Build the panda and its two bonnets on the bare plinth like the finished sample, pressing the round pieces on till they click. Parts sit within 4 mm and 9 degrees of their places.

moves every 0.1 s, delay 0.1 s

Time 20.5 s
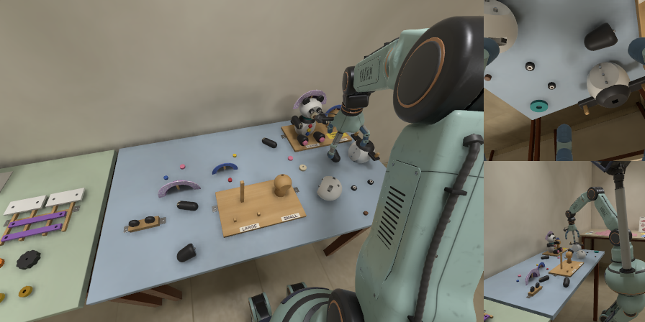C550 R594624380518598505563485576125t500429646i561535647m439535647e564524302 E487550

R545513521497482506500
R543516520497483506500
R541518519498484506500
R537519517498486505500
R531516514499489503500
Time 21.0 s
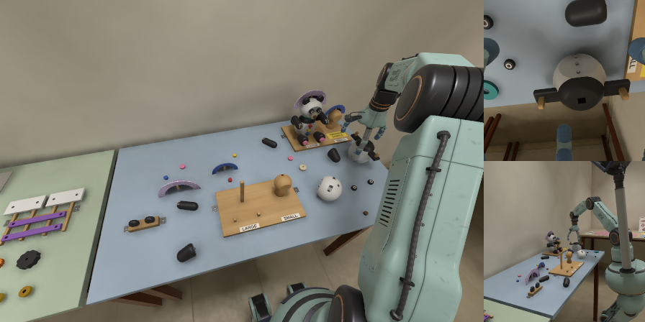C550 R618631392505600501536497593125t500429646i561535647m439535647e581543316 E487550

R524513511500492502500
R513507506500496501500
R504502502
hold
hold
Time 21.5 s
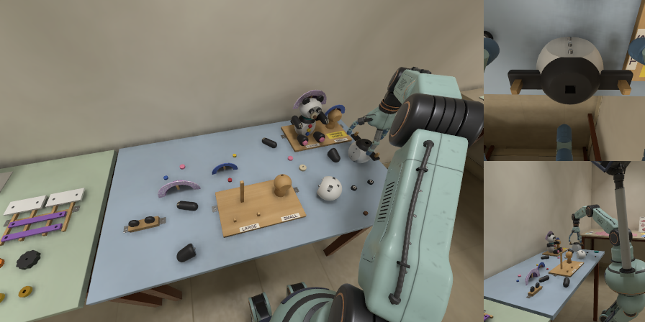C550 R628637397500600500524500597125t500429646i561535647m439535647e589556322 E487550

R505508504
R511516507
R513525508500500501500
R512528508
R508530504
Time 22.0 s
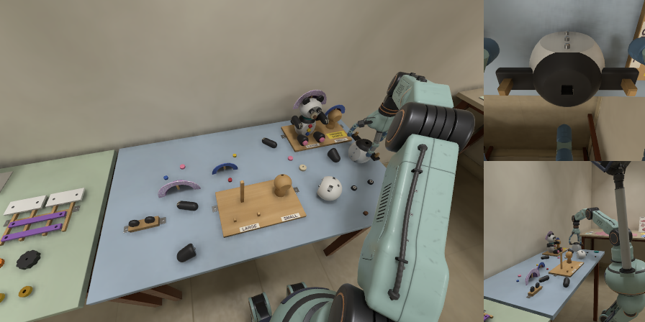C550 R632643400500600500524500597125t500429646i561535647m439535647e593564324 E487550

R503529501
R500522500
R500515500t500508500i496498500m505497500
R500508501t500514500i490495500m511494500
R500504500i490495500m511494500
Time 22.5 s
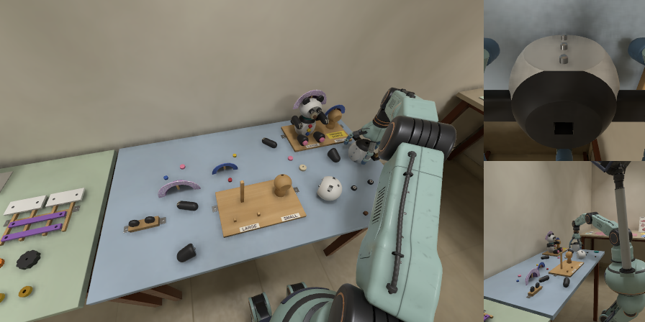C550 R634656401500600500524500597123t500431646i560535647m440535647e595572327 E487550

R500501500t500507500i491495500m511494500
Rt500503500i491494500m509495500
Rt500503500i496498500m504497500
Rt500505500i496498500m499500500
Rt500500501i494497500m507496500
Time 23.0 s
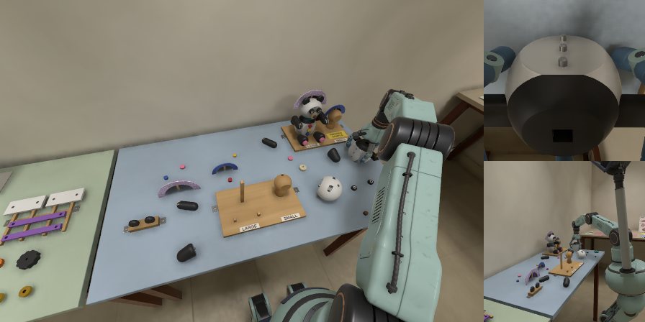C550 R634657401500600500524500597094t500444646i547527647m453527647e595573327 E487550

Rt500511500i479488497m522488497
Rt500523497i467480491m535480491
Rt500528496i464480489m537479489
Rt500527496m536480489
Rt500524497i466482491m534481490
Rt500522497i469483492m532482491
Rt500521498i470484493m530483493
R500498500t500520498i471485494m529483493
R500495500i472485494m528484493
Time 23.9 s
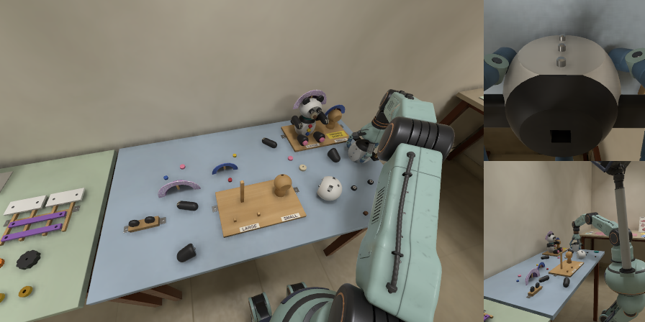C550 R634657401500600500524500597089t500445647i545525647m455526647e595573327 E487550

R500492500t500519498i472486494
R500491500
R500494500i473486494
R500496500
hold
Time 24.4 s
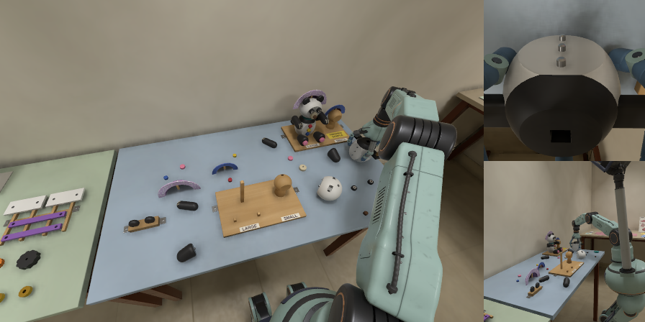C550 R634654401500600500524500597090t500445647i545525647m455526647e595572326 E487550

hold
R493486497500499500500
R484473493500496500500
R470471487500492500500
R459476482499488500500
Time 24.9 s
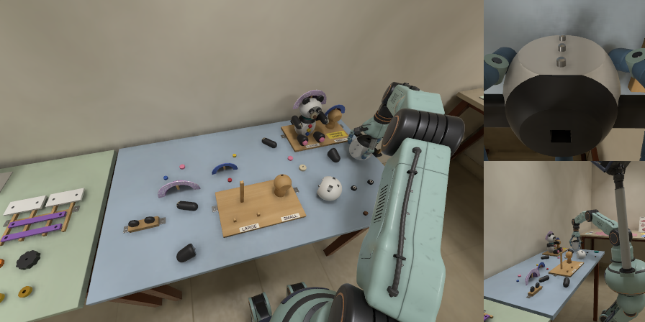C550 R631649400500600500521500598090t500445647i545525647m455526647e592565325 E487550

R453479480499486500500
R452482479499485500500
R451483479499484500500m527484494
R451484479499484500500
R451484479499484500500
